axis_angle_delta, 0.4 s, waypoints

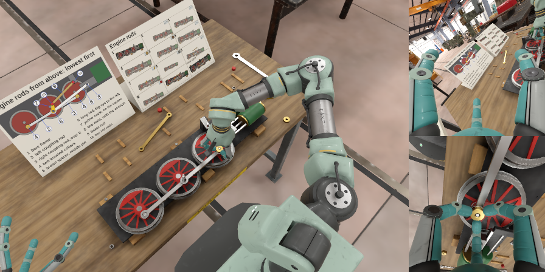R 427 -268 70, 0 0 -100, 98 -21 0, 23, tips 0 -18 132, 18 11 133, -18 10 133. L 459 307 315, 68 -73 -7, -74 -68 -1, 142, tips 0 82 147, 71 -41 147, -71 -41 147. Base. Camera 38 170 1071, 39 -37 -84, -69 -73 0

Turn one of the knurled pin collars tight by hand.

right position: 0.0 0.0 -0.1; rotation: 0.00 0.01 -1.00 6.6; gripper: 0.5; thumb: 0.0 0.8 -0.5; index: -1.2 -0.8 -0.8; middle: 1.2 -0.7 -0.8
left position: 0.0 0.0 0.0; rotation: 0.75 0.66 -0.01 0.1
base: 0.0 0.0 0.0
